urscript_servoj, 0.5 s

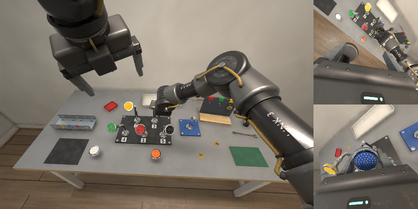R joints 97 -9 -136 79 -37 -29 -163, 675 23 276, 70 13 -71, -15 -94 -32, 64. L joints 157 19 -101 127 -66 36 -130, 378 114 670, 38 0 -93, 44 -88 18, 110. Torso joints 938. Base. Head 3 45. Camera 132 6 837, 71 3 -70, 5 -100 0
servoj([1.6997, -0.1570, -2.3692, 1.3806, -0.6517, -0.5120, -2.8465]) # right
rq_move(107) # right
servoj([2.7403, 0.3376, -1.7542, 2.2217, -1.1555, 0.6313, -2.2610]) # left
rq_move(0) # left
set_torso([0.938])
set_base([0.000, 0.000, 0.0000])
set_head([0.0481, 0.7781])

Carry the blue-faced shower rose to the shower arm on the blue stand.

servoj([1.6904, 0.2283, -2.2900, 1.7806, -0.7102, -0.7936, -2.5445]) # right
rq_move(130) # right
servoj([2.7374, 0.3383, -1.7521, 2.2329, -1.1518, 0.6247, -2.2496]) # left
set_torso([0.941])
set_base([0.000, 0.000, 0.0001])
